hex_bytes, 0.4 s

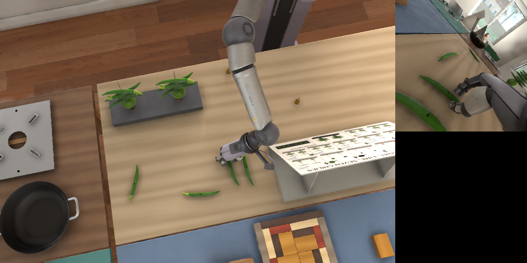R 67 1090 246, -4 100 -7, -99 -6 -16, 18, tips 13 23 104, 20 53 106, 6 56 105, -9 34 55. Base. Camera 1109, -3 95 31, 100 3 0

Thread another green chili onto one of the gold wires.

7FD7FF819800800800EF080182C8018017B27F58007C0801800800800800800800
